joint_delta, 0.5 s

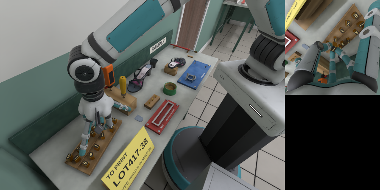R joints -2 42 84 0 53 52, 676 23 933, 0 0 -100, 64 -77 0, 13, tips 0 -13 147, 109 -35 133, 9 12 147, -9 12 147, -107 -35 134. Torso joints 694. Base. Camera 619 338 1379, -19 -68 -71, -97 23 4

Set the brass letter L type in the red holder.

R497436613498452791487t500502499i501500499m499498499r501499499l500500500 B500500500
